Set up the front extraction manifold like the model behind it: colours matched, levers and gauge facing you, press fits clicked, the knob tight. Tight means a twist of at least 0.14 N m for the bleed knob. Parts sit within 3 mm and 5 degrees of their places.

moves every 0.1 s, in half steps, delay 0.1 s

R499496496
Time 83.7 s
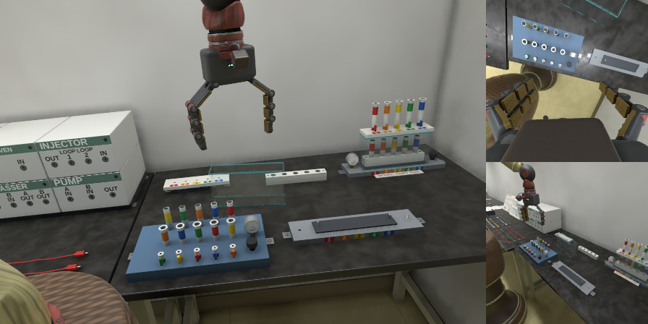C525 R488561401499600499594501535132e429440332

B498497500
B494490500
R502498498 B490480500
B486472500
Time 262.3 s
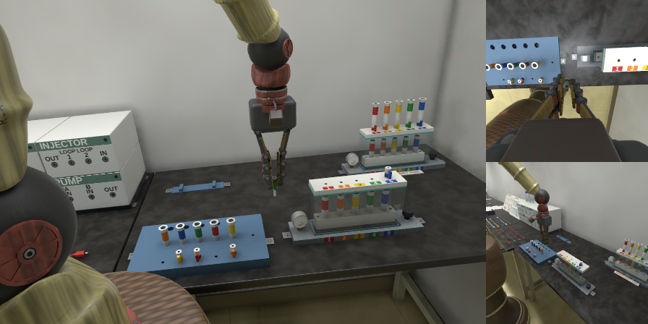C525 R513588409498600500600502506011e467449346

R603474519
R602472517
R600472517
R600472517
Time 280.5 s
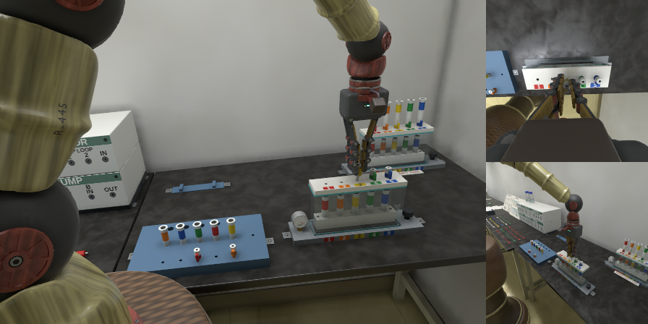C525 R558591421499600500600501506011e493467359

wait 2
R498500498
R498506498
R498508498
R499508496
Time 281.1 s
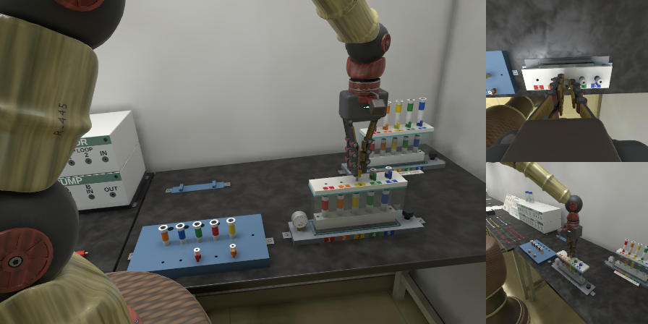C525 R558593421499600499600501506011e494468359

R499506496
R499506496
R500506498
R498508498
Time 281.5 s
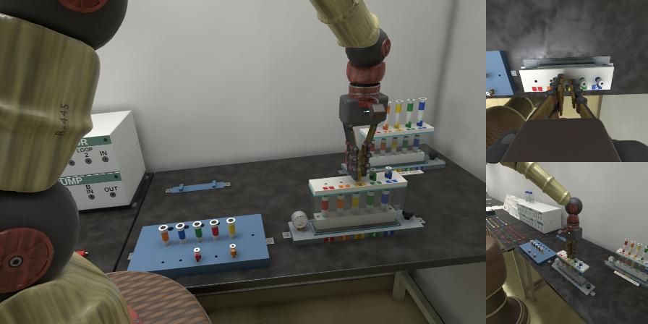C525 R558595421499600500600501506011e494469360

R498508498
R497508496
R497514496
R499516496
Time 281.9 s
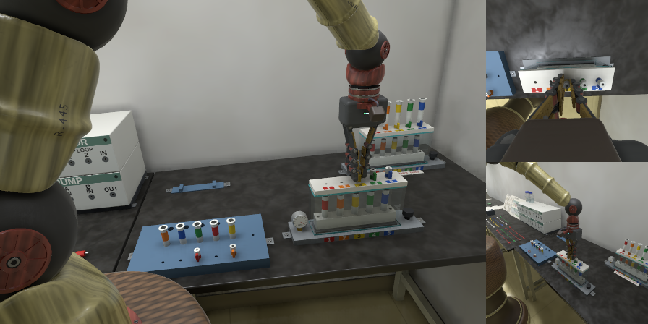C525 R558596421499600500600501506011e495470360

R499518496
hold
hold
R498506498
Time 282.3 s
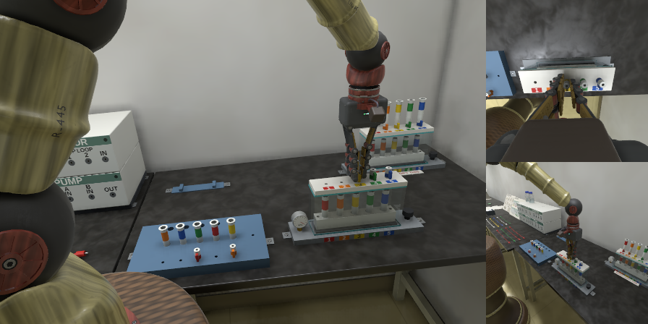C525 R558596421499600500600501506011e495470361

R496498499
R496496499
R495496497500500500510
hold
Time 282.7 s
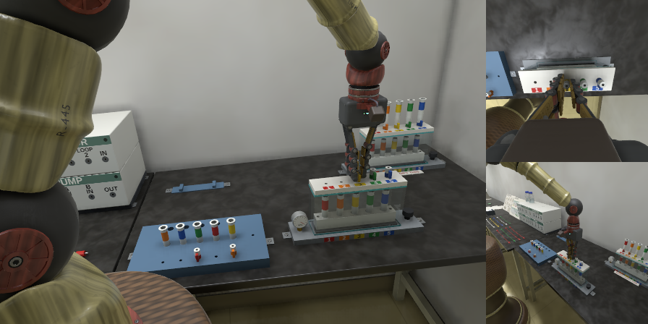C525 R558596422499600499600501506011e495470360

hold
hold
hold
hold
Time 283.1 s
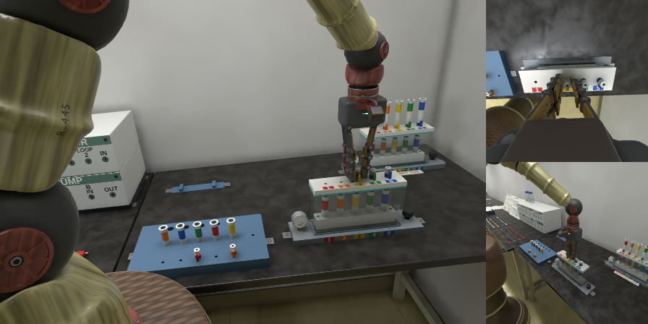C525 R558596421499600499600501506021e494469360

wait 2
R500482498
R497464496
R493446495
R485440493
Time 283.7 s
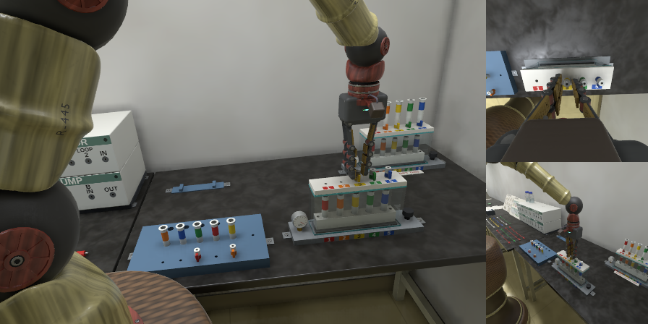C525 R558591421499600499600501506021e492466359

R465456486
R444480481500500500504
R423504475
R408516471
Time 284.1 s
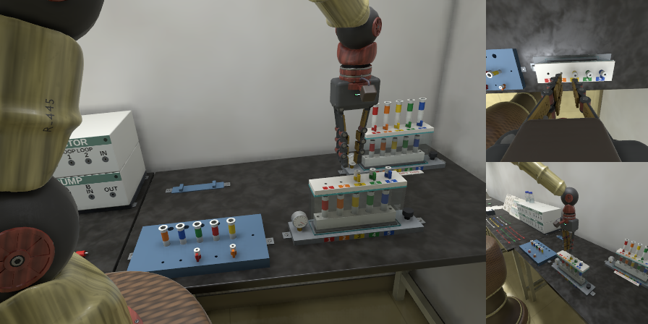C525 R549585418499600499600501506021e484459354

R401522468500500500500
R401522468
R401524468
R403524468
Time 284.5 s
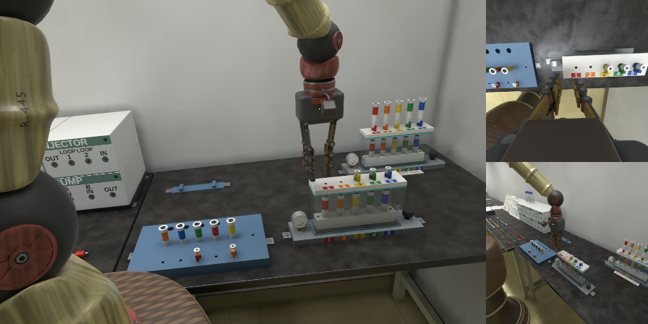C525 R528590412500600500600500506025e474453350

R403522468
R403522468
R402522470
R401524468500500502500
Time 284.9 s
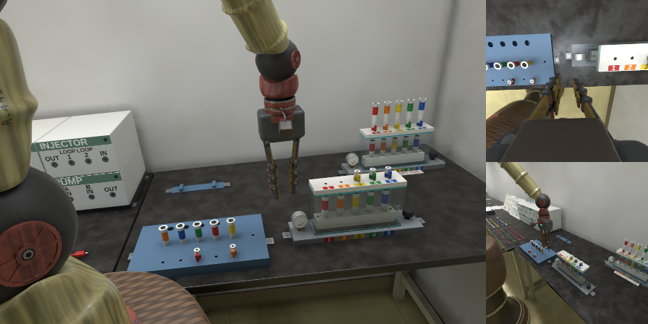C525 R507596405500600499600500506025e464450346

R404526470
R407532469
R425546474
R444560481
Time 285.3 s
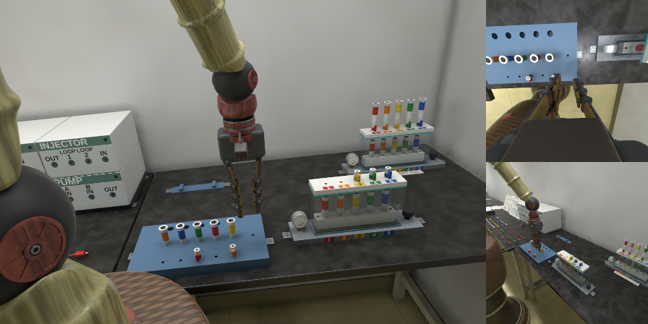C525 R486603399501600499600500506026e457450345

R468562489
R485552494
R495536497
R497520496
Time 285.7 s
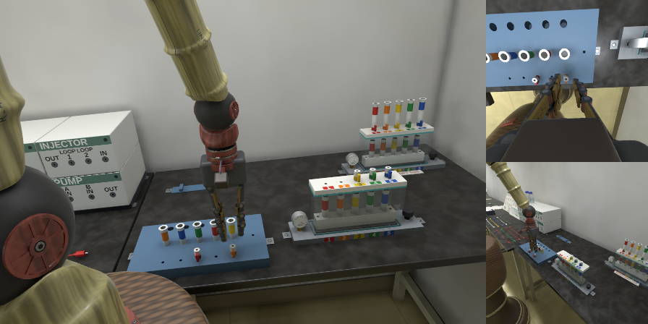C525 R480616397500600499600500506025e459455352

R497508496502500500500
hold
R500496498
hold
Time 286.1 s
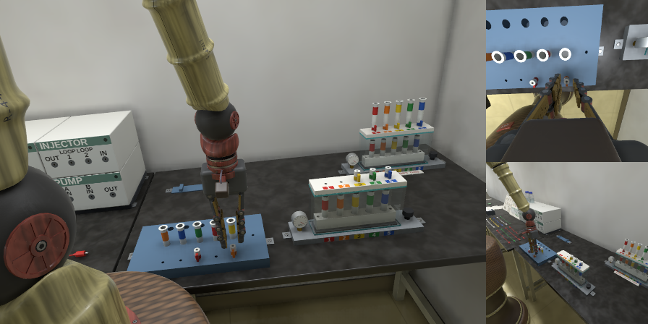C525 R480618397500600500600500506025e459456352

hold
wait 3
R499506496
R499516494500500502500
R497526494
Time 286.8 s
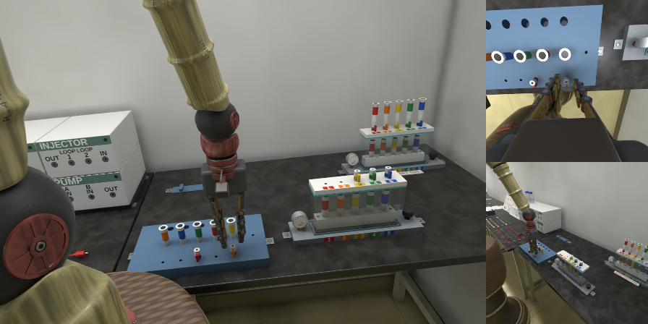C525 R480619397500600500600500506025e460457354

R499528496
R500522498
R500512498
hold
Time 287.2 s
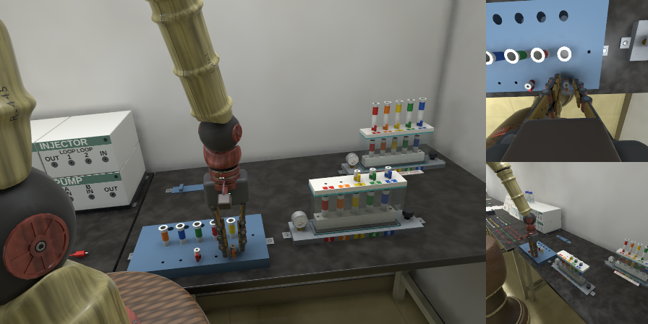C525 R480625397499600500600501506025e462461357

R497498496
hold
R500498498500500500474
R500498498
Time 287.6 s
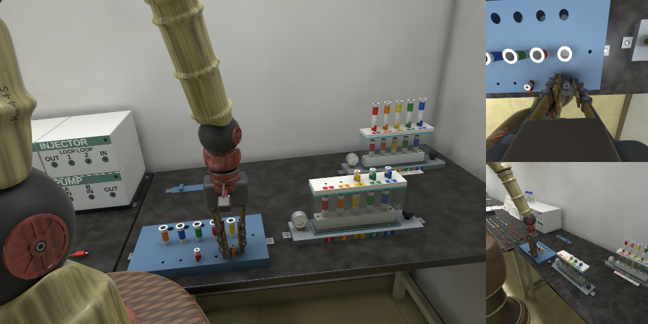C525 R480625396499600500600501506025e462461357

hold
hold
hold
hold
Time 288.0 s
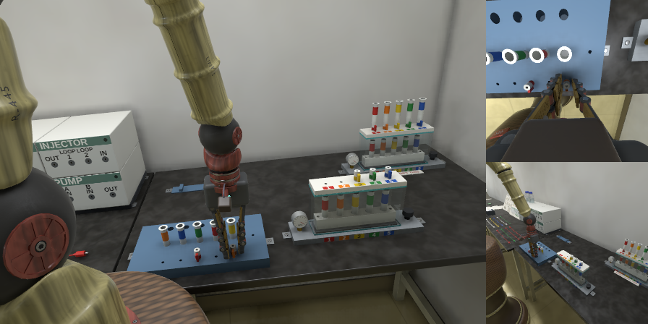C525 R480625397499600500600501506014e462461357

hold
hold
hold
hold
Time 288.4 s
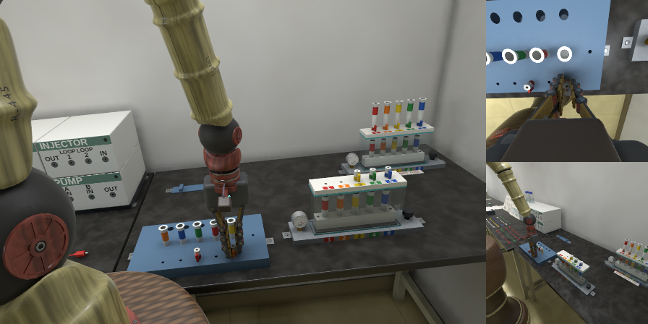C525 R480625397499600500600501506011e462461357

R500480498
R500458498
R504430499
R512408500
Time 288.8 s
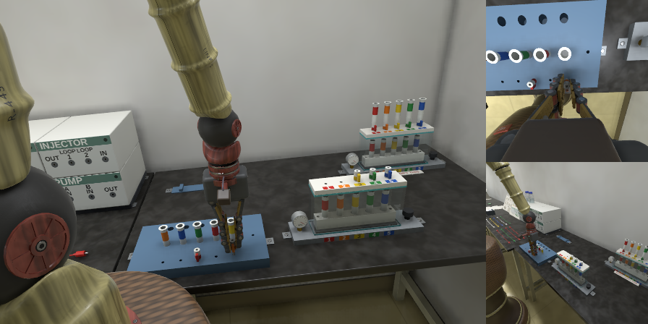C525 R481618397499600500600501506011e460456352

R532402509
R553410515
R575428526
R590444529
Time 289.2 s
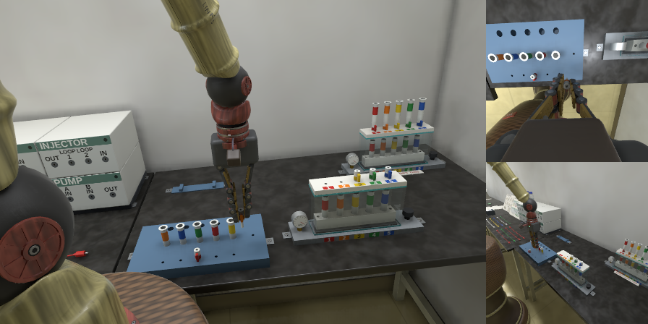C525 R491599400499600500600501506011e459448343

R596454530
R596456530
R596456530
R596456530
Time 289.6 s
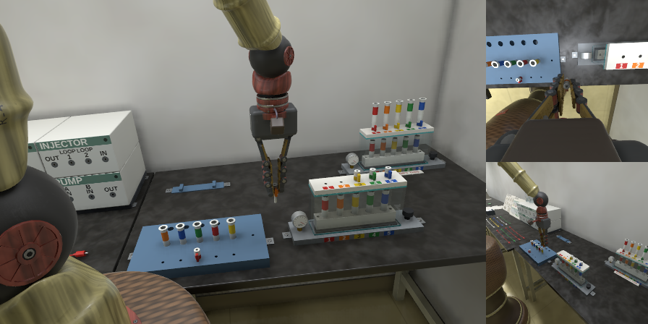C525 R512590408498600500600502506011e467450346

R596456530
R594456529
R592458529
R590464527
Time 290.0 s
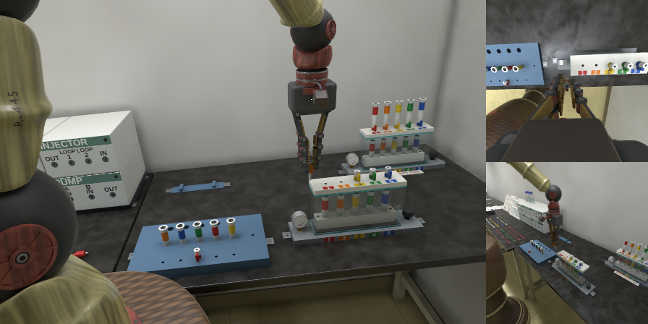C525 R533581415498600500600502506011e477453350

R579482525
R564504519
R540528511
R521542505
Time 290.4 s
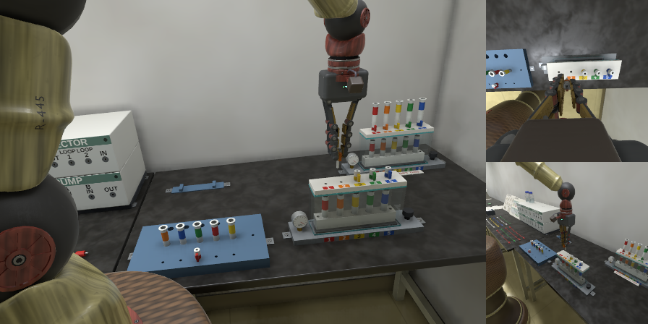C525 R548582420498600499600502506011e485459355

R506538501
R500524498
hold
hold
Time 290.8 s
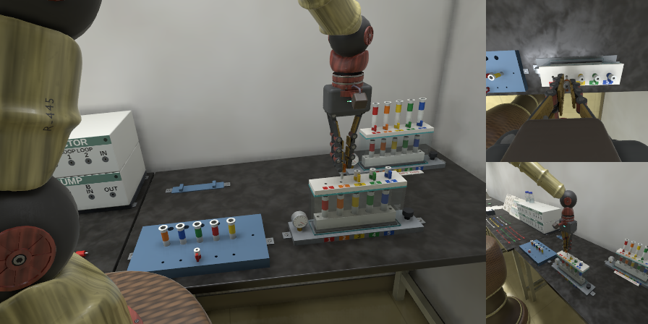C525 R549589420499600500600501506011e487462357

hold
hold
R500498498
hold
hold
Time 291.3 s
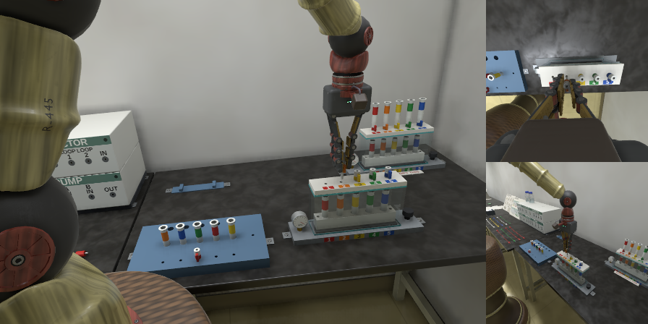C525 R549589420499600500600501506011e487462357

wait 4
R498500498500500498500
R496504501
hold
R498500498
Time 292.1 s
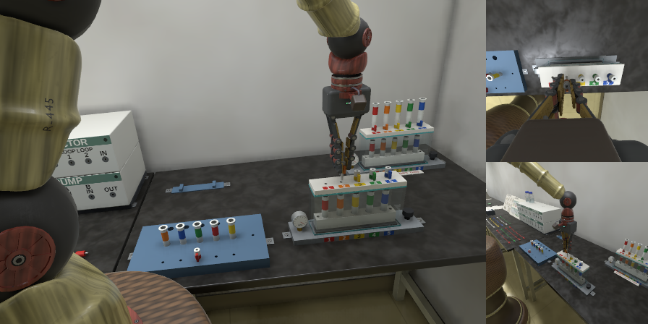C525 R548590421499600499600501506011e487463357

R499502496
R499504496
R500504498
R500504498
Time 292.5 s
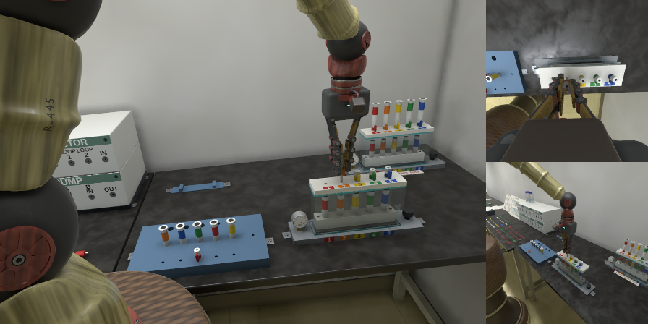C525 R548591421499600500600501506011e488463358

hold
hold
hold
hold
R497500496
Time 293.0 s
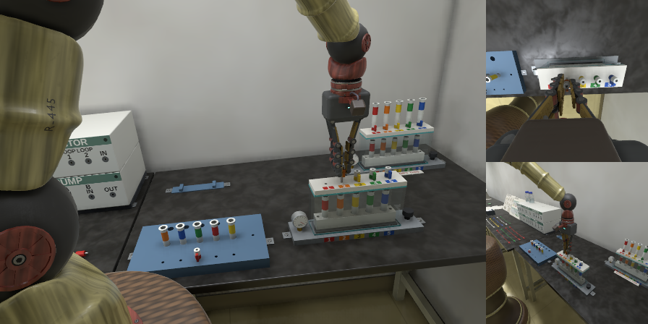C525 R549592421500600500600500506011e488463358

R497506496
R498508498
R500508498
R500508498
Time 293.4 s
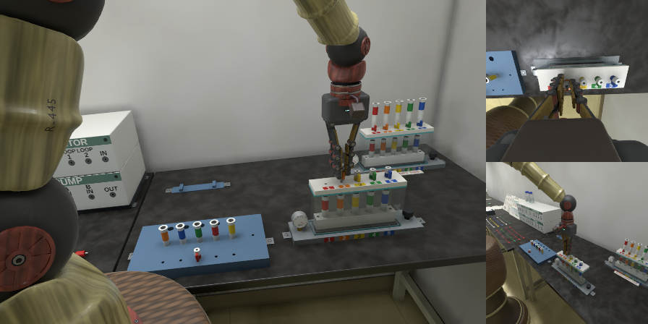C525 R549594421499600499600501506011e488464359

R497508496
R497506496
R497506496
R500506498
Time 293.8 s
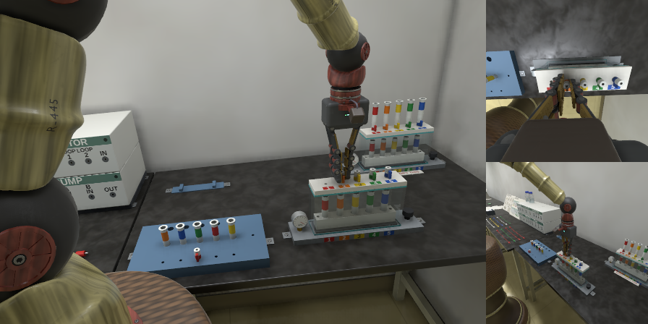C525 R548596421500600500600500506011e489465359

R500508498
R500512498
R500516498
hold
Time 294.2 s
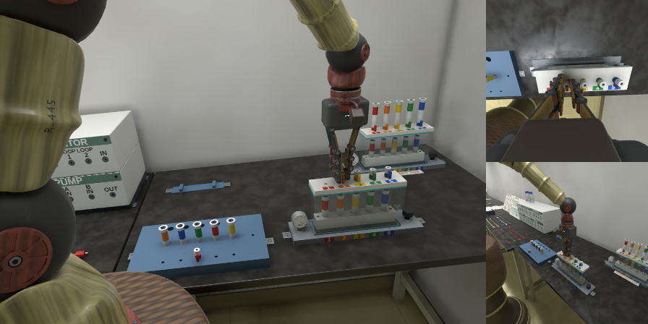C525 R548596421499600500600501506011e490466360

R497516496
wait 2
R497506496
R497498494
R497496494
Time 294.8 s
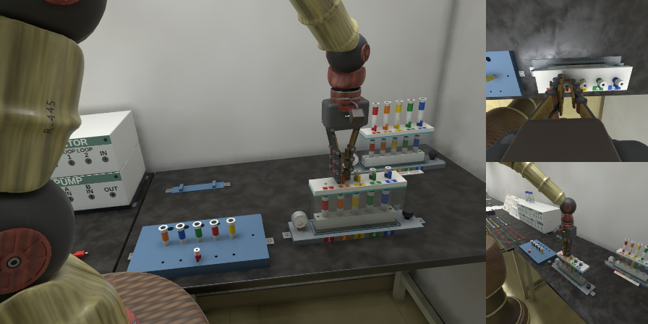C525 R549596421499600499600501506011e489466359

R497496494500500500510
hold
hold
hold
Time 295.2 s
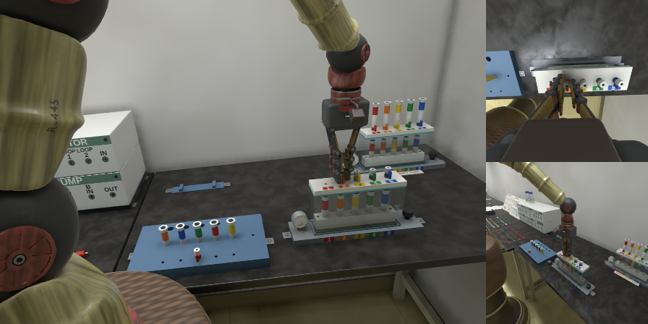C525 R548596420499600499600501506014e489465359

hold
hold
hold
hold
R500482498
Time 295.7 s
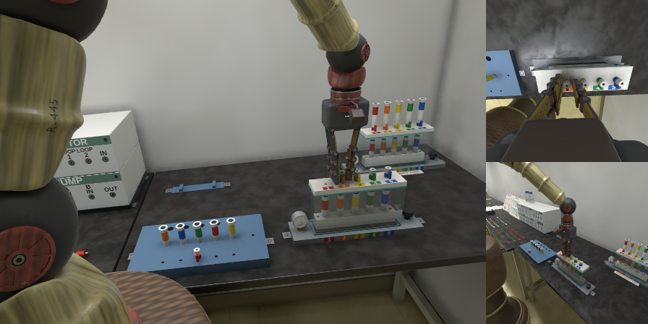C525 R548596420499600499600501506022e489465359

R497466496
R493448495
R485442493
R468456489
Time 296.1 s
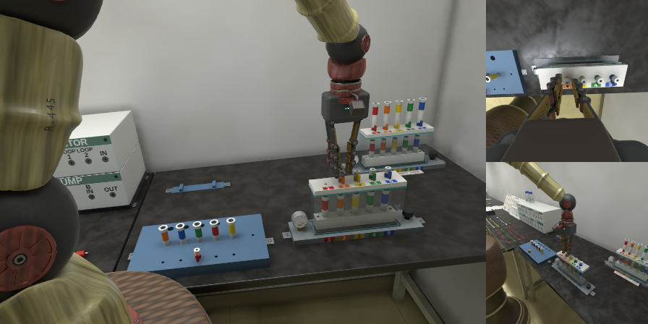C525 R547589420499600500600501506022e486461356

R447482485500500500504
R425506478
R413518476
R406526471
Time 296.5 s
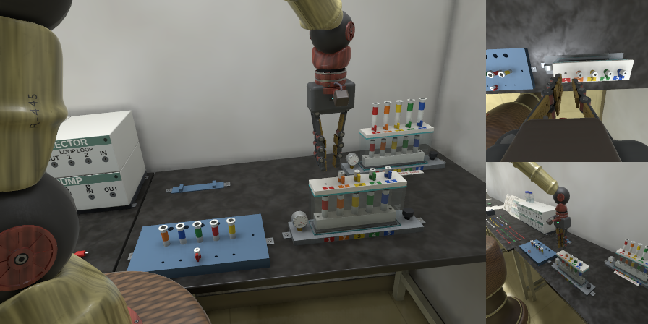C525 R535587417500600500600500506023e477455352

R404526472
R404526472
R406526471
R404526472
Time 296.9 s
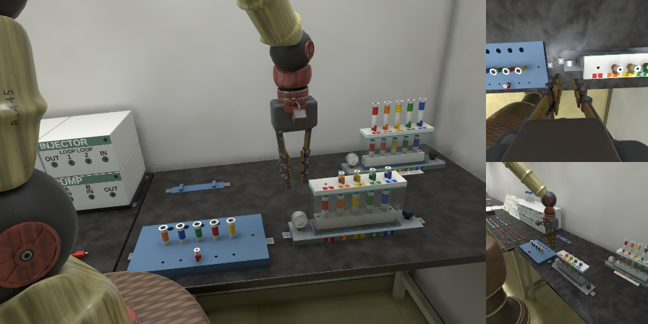C525 R514593411500600500600500506026e468452348

R404526474
R404526472
R404526472
R404526472
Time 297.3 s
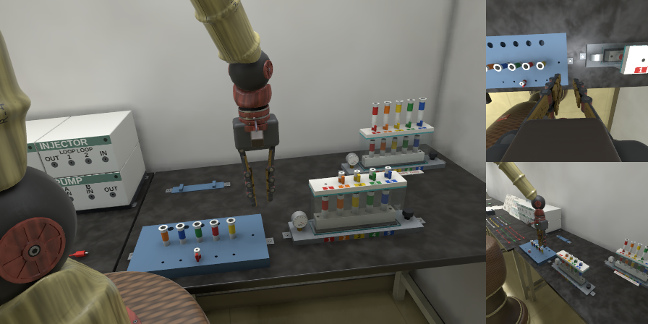C525 R494599405501600499600499506026e459450346

R404526472
R406526473
R406526473
R414528474
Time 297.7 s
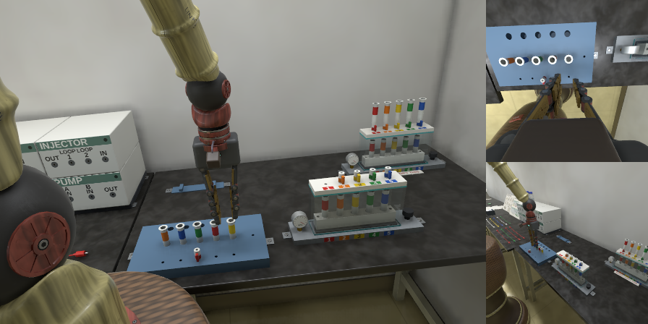C525 R473606400501600499600499506026e451449345

R427528478
R451534486
R472538493
R489534496
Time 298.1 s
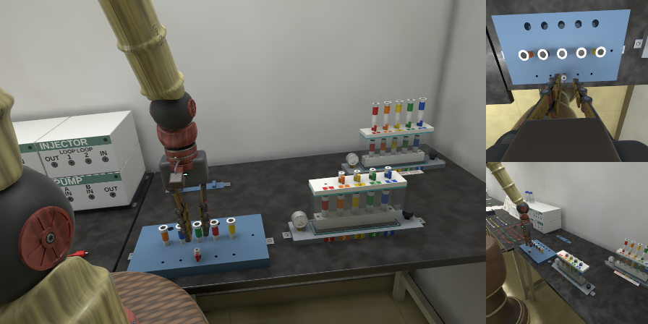C525 R460613396501600499600499506026e448452349

R500520500
R502508498
hold
hold
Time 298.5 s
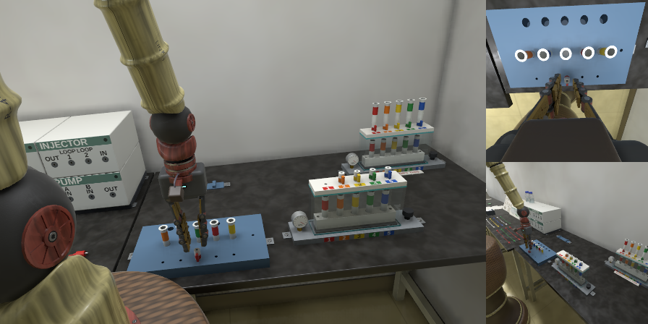C525 R459618396500600499600500506026e448454351

hold
hold
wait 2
R500506498500500502500
R502516498
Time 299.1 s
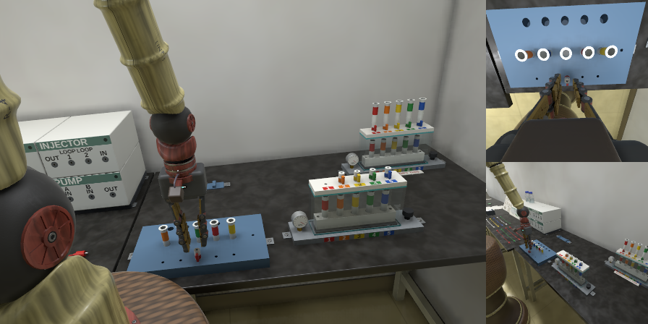C525 R459618396500600499600500506026e449454352

R502526498
R500530498
R500524498
R499512496
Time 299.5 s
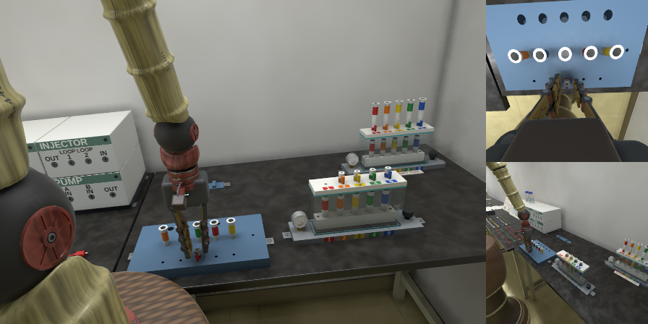C525 R459624396499600499600501506026e450459357

R499504496
hold
hold
R500496498500500500474
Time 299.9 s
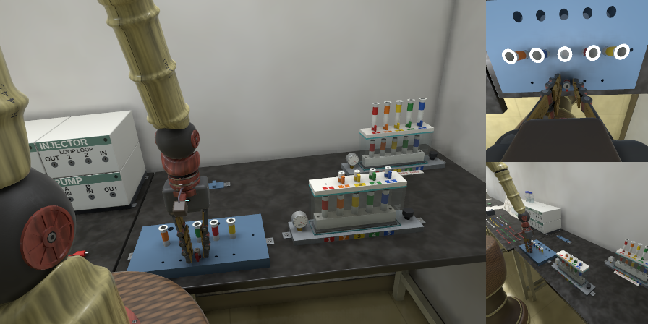C525 R459625395499600499600501506026e450459357

hold
hold
hold
hold
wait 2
